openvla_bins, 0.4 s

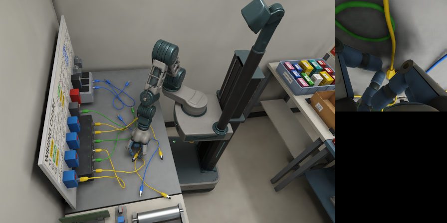R -161 222 1208, -23 87 43, 48 49 -73, 42, tips 0 -31 128, -24 0 98, 0 30 157, -31 0 157. Base. Camera 1916, 10 -63 -77

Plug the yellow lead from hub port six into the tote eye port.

130 127 130 128 128 128 66 128 128 128 128 128 128 128 126 129 129 128 129 128 128 128
